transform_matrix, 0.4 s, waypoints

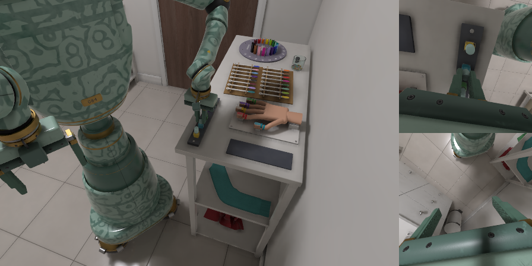R 380 -154 1059, 0 0 -100, 0 100 0, 110. L 251 327 851, 0 1 -100, -86 -51 0, 15. Base. Camera 800 -73 1486, -56 40 -72, 59 81 0
right matrix: -1.000 0.000 -0.001 0.380 0.000 1.000 0.000 -0.154 0.001 0.000 -1.000 1.059; gripper: 0.110
left matrix: 0.512 -0.859 0.001 0.251 -0.859 -0.512 0.005 0.327 -0.004 -0.004 -1.000 0.851; gripper: 0.015
base: 0.000 0.000 0.000

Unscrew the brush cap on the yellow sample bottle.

left matrix: 0.497 -0.868 0.002 0.251 -0.868 -0.497 0.006 0.327 -0.004 -0.005 -1.000 0.852; gripper: 0.025
